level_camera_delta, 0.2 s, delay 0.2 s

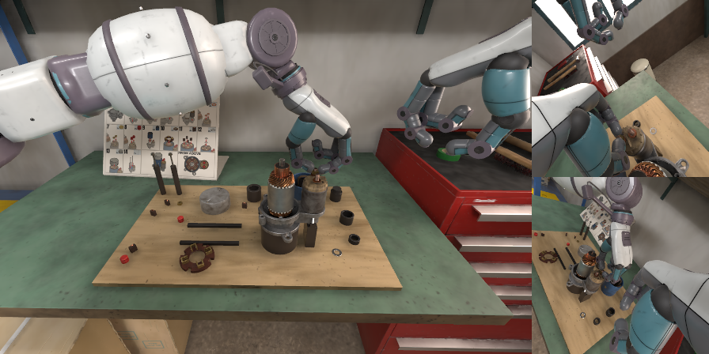R 248 141 309, 0 100 0, -52 0 86, 7, tips 24 39 134, 26 78 136, 9 54 93. L 101 241 419, -7 100 1, -100 -7 6, 0, tips 24 -44 133, 27 -72 135, 9 -54 89. Base. Camera 438, 0 52 86, 100 0 0

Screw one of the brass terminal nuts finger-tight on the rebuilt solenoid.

R500500500t500500500i500500500m500500500 L503502498495567501500t500493497i501508496m500500493 B500500500
